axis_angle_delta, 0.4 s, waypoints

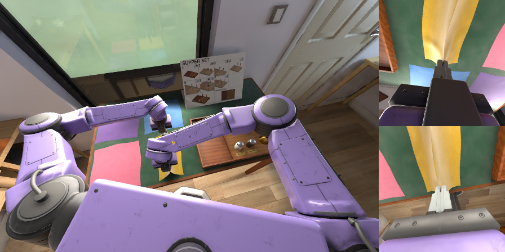R 255 135 93, 0 0 -100, 36 -93 0, 2. L 422 201 92, 0 0 -100, -36 93 0, 2. Base. Head 10 58. Camera 118 12 689, 52 9 -85, 17 -99 0

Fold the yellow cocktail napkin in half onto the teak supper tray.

right position: 0.0 0.0 4.3; rotation: -0.78 0.61 -0.17 0.1; gripper: 0.3
left position: 0.0 0.0 4.4; rotation: 0.80 0.58 0.17 0.1; gripper: 0.3
base: 0.0 0.0 0.0
head: -0.1 0.0
